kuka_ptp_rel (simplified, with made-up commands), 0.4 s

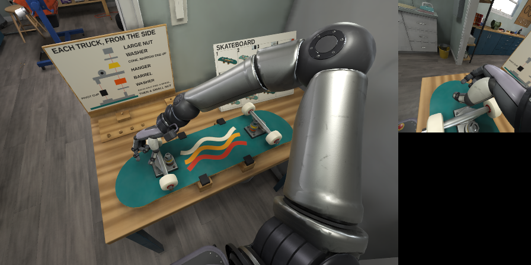R joints 136 33 27 114 15 -27 -51, 417 1 184, -40 38 -83, 68 74 1, 15, tips 12 20 104, 12 59 105, 6 37 62, -9 34 55. Torso joints 790. Base. Head -25 52. Camera 119 -33 636, 56 -26 -79, -42 -91 0

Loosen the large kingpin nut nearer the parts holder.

PTP_REL {A1 7.93, A2 -5.67, A3 -7.86, A4 0.41, A5 3.88, A6 -1.85, A7 -22.59}
GRIP(14.3)
